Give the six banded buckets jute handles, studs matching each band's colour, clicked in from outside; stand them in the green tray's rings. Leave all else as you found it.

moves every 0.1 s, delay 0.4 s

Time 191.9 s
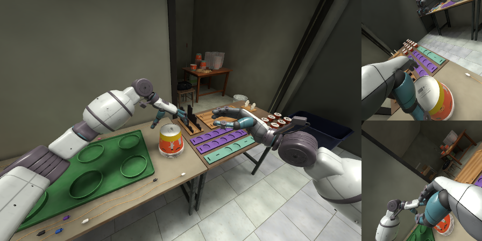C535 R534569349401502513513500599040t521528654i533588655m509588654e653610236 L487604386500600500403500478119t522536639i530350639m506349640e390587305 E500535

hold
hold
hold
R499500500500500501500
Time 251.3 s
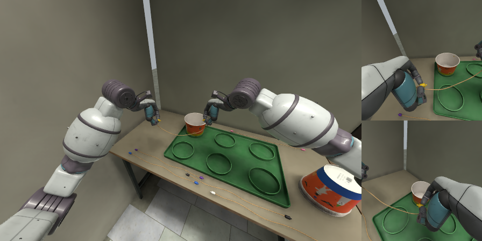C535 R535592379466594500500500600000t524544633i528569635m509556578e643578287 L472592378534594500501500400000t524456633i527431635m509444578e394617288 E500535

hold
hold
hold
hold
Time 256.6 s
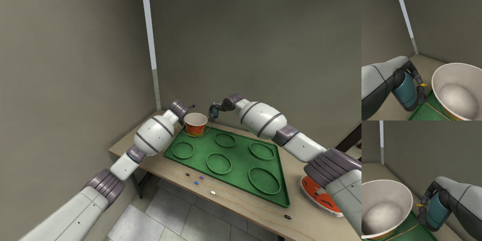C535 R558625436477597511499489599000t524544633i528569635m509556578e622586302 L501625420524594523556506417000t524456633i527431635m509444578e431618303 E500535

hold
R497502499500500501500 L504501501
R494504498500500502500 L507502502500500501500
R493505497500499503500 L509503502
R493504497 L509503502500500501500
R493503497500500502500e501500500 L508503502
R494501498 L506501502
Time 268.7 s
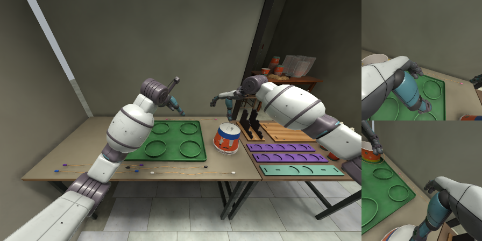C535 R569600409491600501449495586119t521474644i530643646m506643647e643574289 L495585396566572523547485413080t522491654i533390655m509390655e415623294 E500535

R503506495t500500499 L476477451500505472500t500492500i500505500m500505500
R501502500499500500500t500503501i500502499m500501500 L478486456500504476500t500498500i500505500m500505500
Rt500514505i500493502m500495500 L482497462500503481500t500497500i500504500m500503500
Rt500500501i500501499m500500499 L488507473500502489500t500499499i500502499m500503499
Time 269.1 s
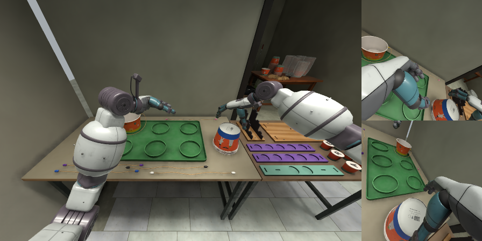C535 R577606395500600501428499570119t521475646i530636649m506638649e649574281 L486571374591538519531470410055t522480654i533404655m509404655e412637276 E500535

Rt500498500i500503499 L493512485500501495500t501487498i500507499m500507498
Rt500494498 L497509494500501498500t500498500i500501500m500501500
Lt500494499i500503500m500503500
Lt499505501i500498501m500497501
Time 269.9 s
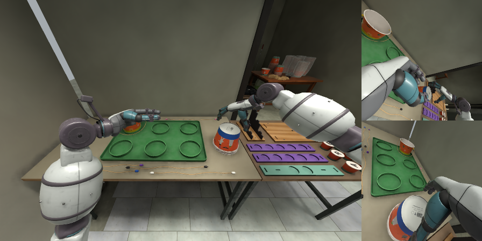C535 R578607394500600500428500569119t521477646i530640648m506640648e649574281 L476568354599505514515463408034t522468653i533414654m509414654e416650254 E500535

R499508501t500504503i500494503m500496503
R498514501t500504503m500496503
R498519501t500504503i500496503m500495503
R499519500t500505503i500497503m500495503e501504497
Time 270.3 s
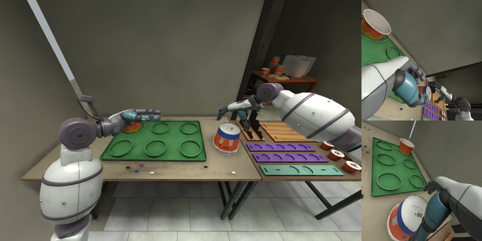C535 R578607394500600500428500569119t521476646i530640648m506640648e649574281 L476568354599505514515463408040t521472653i533412655m509412654e416650255 E500535

R500516500t500506503i500496503m500495503
R500509500t500507503i500493503m500495502
R500505500t500507502i500493502m500495501
Rt500502501i500501500m500495500
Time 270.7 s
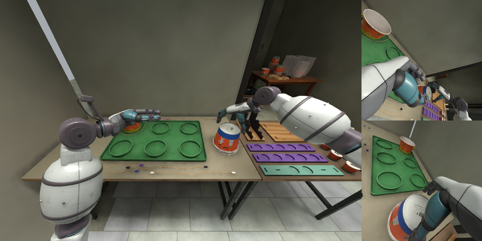C535 R577614394500600500428500569119t521481649i530634651m506635652e649577280 L476568354599505514515463408040t521472653i533412655m509412654e416650255 E500535

Rm500495500
Rt501505502i500496501m500500501
Rt500508503i500491503m500500501
Rt500512504i500490503m500498501
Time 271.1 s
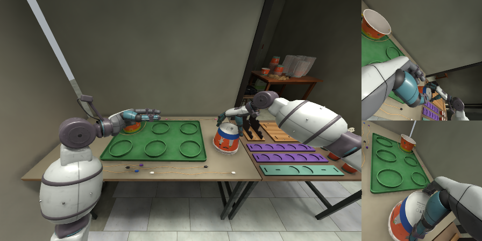C535 R577617394500600500428500569119t521484651i530629654m506629654e649577280 L476568354599505514515463408040t521472653i533412655m509412654e416650255 E500535

Rt500514504
Rm500497500
hold
hold
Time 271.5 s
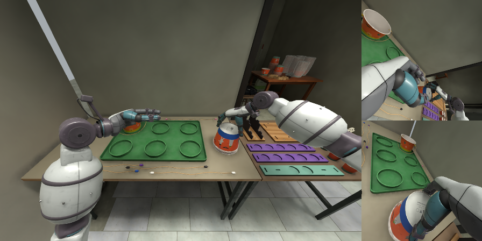C535 R577617394500600500428500569119t521485651i530628654m506628655e649577280 L477568354599505514515463408040t521472653i533412655m509412654e416650255 E500535

R500498501
R500492501
R500480500
R500467500
R500453500
R499445499e500479508
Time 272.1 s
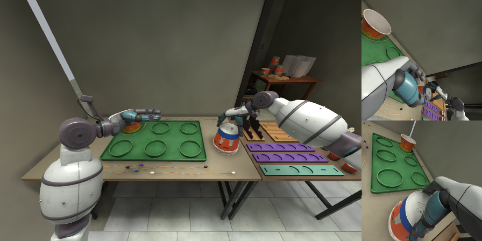C535 R577616394500600500428500569119t521486652i530628654m506628655e649577280 L476568354599505514515463408040t521472653i533412655m509412654e416650255 E500535

R496442499498502502500e498476511 L500500500
R493446498493506504500
R485459497486512509500
R478471496480518513500t500508502m500497500
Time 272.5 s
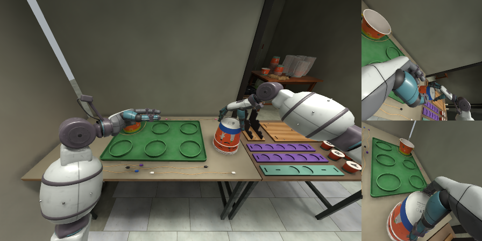C535 R577600394500600500428500569118t521489653i530627654m506627655e649570283 L476568354599505514515463408040t521472653i533412655m509412654e416650255 E500535

R473481493475522517500
R470486491474524521500 L501500500
R470490489475525524500e500510497 L504500500
R471492488477525527500e507515488 L510500500
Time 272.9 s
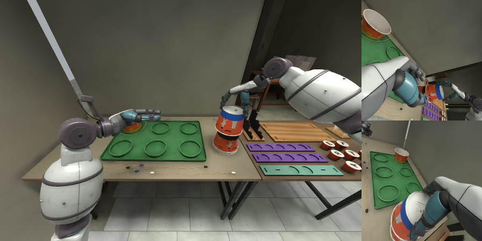C535 R572580393489599487437504578116t521490653i530627655m506627655e645564290 L477568354599505514515463408040t521472653i533412655m509412654e416650255 E500535

R471497487480525529500e513523477 L518500502
R469504486483525531500i499493501m500496500e517529468 L523501503
R468510484486526533500 L519501503
R467514483489526534500 L513502502
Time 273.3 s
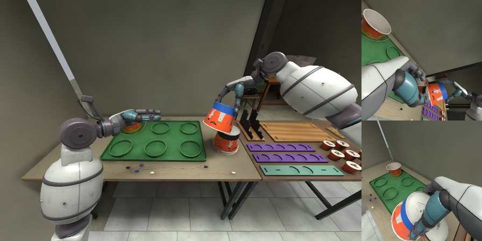C535 R558573387451579463464521591115t521491653i530626655m506626655e645568289 L478568354599505514515463408040t521472653i533412655m509412654e417650255 E500535

R465514482492524532500
R466512483494521529500 L501500500
R473509486496515521500
R481507490498509513500
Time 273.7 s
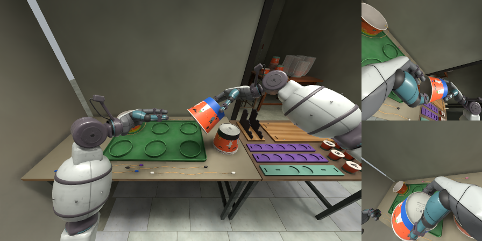C535 R542573382412539474486532594113t521491653i530624655m506625655e651580274 L485568355599506514515463408040t521472653i533412655m509412654e421651257 E500535

R490503495500504506500e501502496
Rt500508502i500494501m500497501e501499499
hold
hold
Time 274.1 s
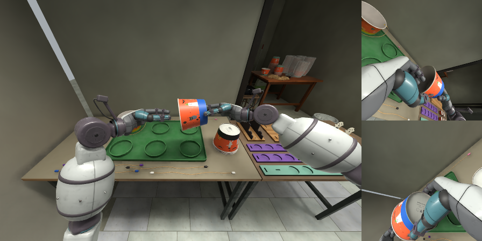C535 R530576377400504497499537593113t521491653i529624655m506625655e654588265 L487568355599505514515463408040t521472653i533412655m509412654e422651257 E500535

L505501502501498499500t500497500i500503500m500502500
L511503505501497499500t500494500i500507500m500505500
L520504507500496499500t500494500e502501499
L525504508500496498500t500494500i500507500m500505500e499499501
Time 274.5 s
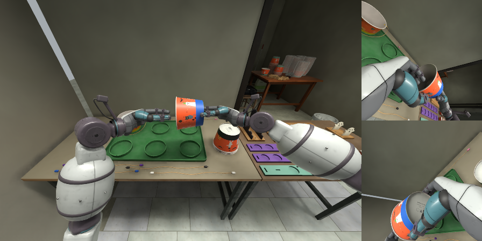C535 R528576376400500499499537593112t521491653i530624655m506624655e654588265 L487569355599506514515463408040t521472653i533412655m509412654e422651257 E500535

L522503506t500495500i500507500m500505500
L517502504t500496500i500507500m500505500
R500500500 L510500502t500496500i500507499m500505500
Lt500495500i500507499m500505500
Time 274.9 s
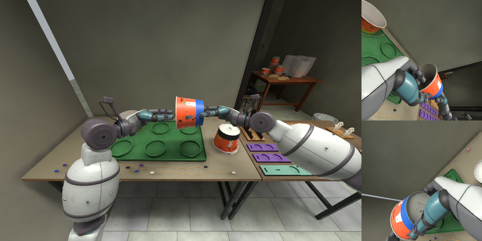C535 R528576376400500499499537593112t521491653i530623655m506624655e654588265 L492570358598504519519463409029t521467653i533418655m509416654e424651257 E500535

Lt500495500i500506500m500505500
Lt500495500i500505500m500505500
Lt500495500i500499500m500505500
Lt500495500m500505500
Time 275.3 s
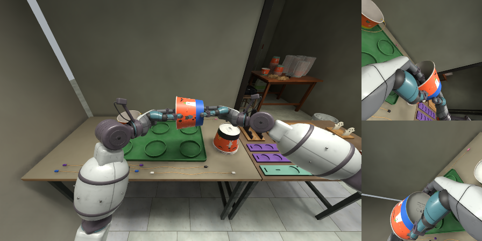C535 R528577376400500499499537593112t521492653i530623655m506624655e654588265 L499570359598503520519463409017t522462653i533427655m509422654e427652258 E500535

Lt500495500m500505500
Lt500495500m500505500
Lt500495500m500502500
Lt500498499i500502500m500501499
